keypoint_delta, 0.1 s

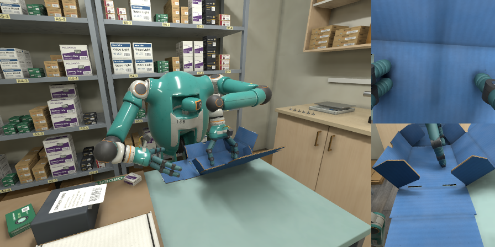R -65 333 604, 87 35 35, 38 -1 -92, 126, tips 0 -95 132, 12 97 133, -12 96 133. L 148 371 668, 14 96 -24, -92 3 -39, 92, tips 0 55 146, 12 -54 146, -12 -54 147. Base. Camera 392, -1 30 95, 100 3 0

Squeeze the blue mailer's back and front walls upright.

R500501499502499496499500504t500493494i500506495m500506495 L500510499497501501505499505t500502499i500500500m500502501 B500500500
